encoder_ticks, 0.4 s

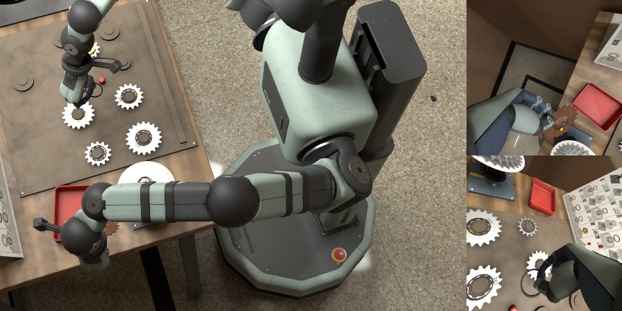R joints 114 44 70 97 69 -12 -71, 501 -220 938, -29 -20 -94, 77 54 -35, 0, tips 14 33 91, 16 43 92, 5 37 54, -8 36 48. L joints 133 8 30 66 54 -63 38, 564 150 1040, -20 -64 -74, -21 -71 67, 0, tips 13 -34 104, 20 -43 105, 6 -42 105, -8 -37 47. Torso joints 695. Base. Camera 438 591 2453, -13 -35 -93, -95 31 1
3347,2551,2847,3147,2834,1916,1245,0,14,33,91,16,43,92,5,37,54,-8,36,48,3559,2140,2385,2796,2663,1328,2486,0,13,-34,104,20,-43,105,6,-42,105,-8,-37,47,695,0,0,2048

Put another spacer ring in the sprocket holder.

3347,2551,2848,3148,2834,1916,1246,0,15,36,89,17,38,89,5,38,54,-8,36,48,3436,2070,2408,2655,2619,1310,2542,0,17,-52,96,18,-36,101,4,-32,98,-8,-37,47,695,0,0,2048
